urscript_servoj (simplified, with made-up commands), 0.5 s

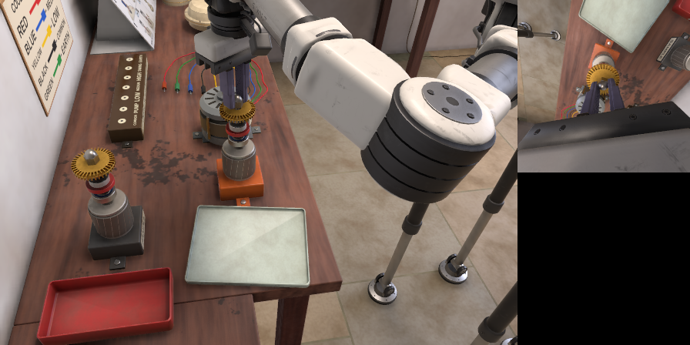R joints -36 95 77 118 79 99 163, 627 -162 205, 0 1 -100, 92 40 0, 17. Torso joints 558. Camera 785 413 609, -24 -68 -70, -95 32 1
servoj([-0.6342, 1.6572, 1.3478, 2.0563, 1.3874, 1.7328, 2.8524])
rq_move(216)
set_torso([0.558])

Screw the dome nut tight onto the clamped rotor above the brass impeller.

servoj([-0.6345, 1.6556, 1.3469, 2.0566, 1.3879, 1.7337, 2.8690])
rq_move(190)
